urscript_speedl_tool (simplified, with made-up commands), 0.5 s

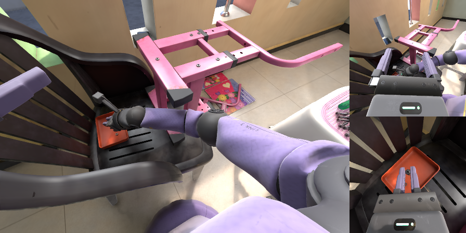R -247 447 256, -78 58 24, 30 0 96, 11. L -179 93 124, 43 8 90, 87 21 -44, 68. Camera 904, 1 85 53, 100 -1 0

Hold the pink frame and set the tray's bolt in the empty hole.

right: speedl(in_tool([0.008, -0.015, -0.014, 0.04, 0.06, 0.01]), a=5)
right: rq_move(222)
left: speedl(in_tool([0.000, 0.000, 0.000, 0.00, 0.00, 0.00]), a=5)
left: rq_move(0)
